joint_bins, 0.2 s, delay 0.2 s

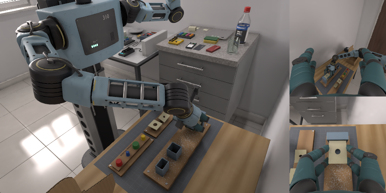R joints 85 26 -101 68 -58 55 -151, 568 -26 67, 1 57 -82, 100 -1 0, 35, tips 19 -25 130, 19 26 131, -19 26 131, -19 -25 131. L joints 52 64 7 143 -81 60 -61, 342 116 515, 60 -79 -9, -80 -61 4, 112, tips 19 66 131, 19 -66 131, -19 -66 131, -19 66 131. Torso joints 711. Base. Camera 748 -482 534, -53 61 -59, 79 61 -7

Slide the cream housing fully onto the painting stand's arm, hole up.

128 127 128 128 128 128 128 51 128 118 130 128 143 133 128 143 133 128 113 133 128 128 128 128 128 128 128 255 128 128 128 128 128 128 128 128 128 128 128 128 128 128 128 128
